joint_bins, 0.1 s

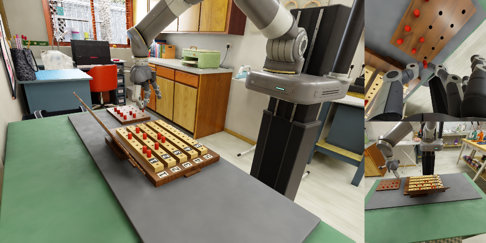R joints -11 61 -61 99 38 69 48, 535 -305 90, -5 -5 -100, -73 -68 7, 6, tips 0 -16 175, 30 112 167, 0 13 178, -30 112 167. Torso joints 845. Camera 817 528 362, -47 -80 -37, -87 49 6

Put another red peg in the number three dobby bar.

119 124 125 131 124 131 134 0 128 126 129 128 126 129 128 130 130 128 126 129 128
